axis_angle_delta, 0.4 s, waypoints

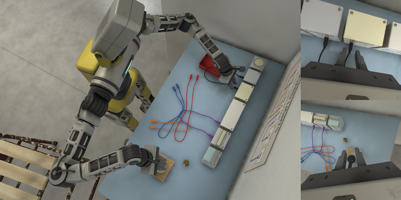R 391 -332 268, 44 12 -89, 26 -97 0, 27. L 582 236 60, 46 -8 -88, -17 -99 0, 27. Base. Camera 525 -426 1274, -27 32 -91, 92 37 -14

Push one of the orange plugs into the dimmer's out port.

right position: 0.0 0.0 0.0
left position: -3.7 -3.7 2.2; rotation: 0.00 -0.04 -1.00 14.9
base: 0.0 0.0 0.0
